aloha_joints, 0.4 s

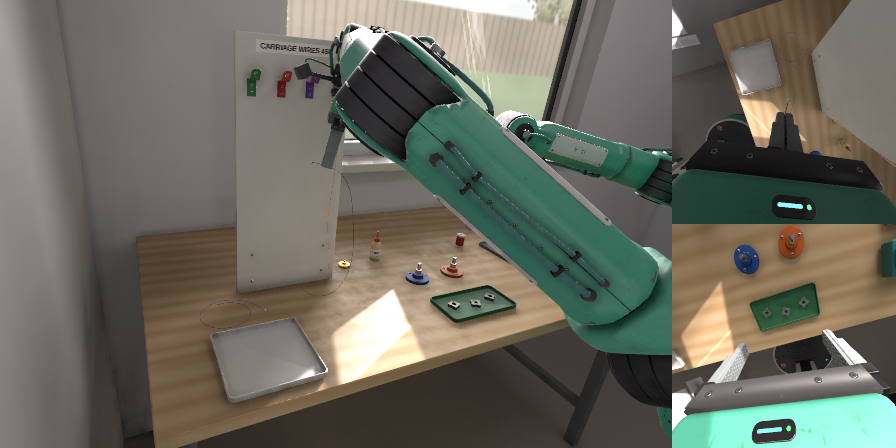R joints 99 5 -80 80 -83 102 -103, 571 86 1002, 0 0 -100, 0 -100 0, 110. L joints -37 134 44 77 111 -99 -92, 613 474 1134, 0 22 -98, 95 -31 -7, 1. Torso joints 508. Camera -126 730 1326, 86 -33 -38, -33 -94 8
[-0.640, 2.344, 0.775, 1.344, 1.942, -1.736, -1.599, 0.01, 1.727, 0.081, -1.397, 1.396, -1.449, 1.779, -1.801, 1.00, 0.508]

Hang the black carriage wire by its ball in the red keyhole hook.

[-0.573, 2.366, 0.826, 1.298, 1.834, -1.719, -2.058, 0.04, 1.727, 0.081, -1.397, 1.395, -1.449, 1.779, -1.802, 1.00, 0.508]
